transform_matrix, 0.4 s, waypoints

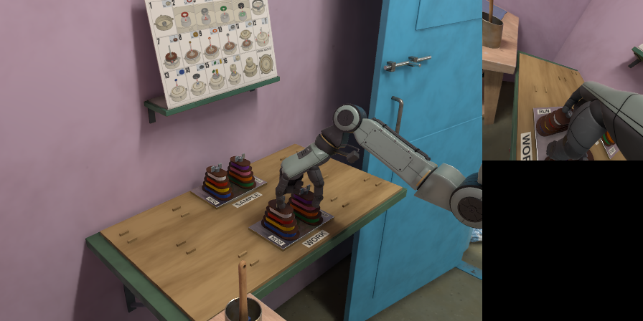R 521 285 123, 0 0 -100, 40 92 0, 48, tips 20 9 149, 20 99 150, 8 53 89, -13 49 79. Base. Camera -330 842 777, 81 -37 -46, -43 -90 -2
matrix: -0.918 0.396 0.005 0.521 0.396 0.918 -0.003 0.285 -0.005 -0.001 -1.000 0.123; gripper: 0.048; thumb: 0.020 0.009 0.149; index: 0.020 0.099 0.150; middle: 0.008 0.053 0.089; ring: -0.013 0.049 0.079
base: 0.000 0.000 0.000

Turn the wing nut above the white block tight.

matrix: -0.919 0.394 0.004 0.556 0.394 0.919 -0.001 0.280 -0.004 0.000 -1.000 0.123; gripper: 0.051; thumb: 0.019 0.009 0.149; index: 0.020 0.105 0.150
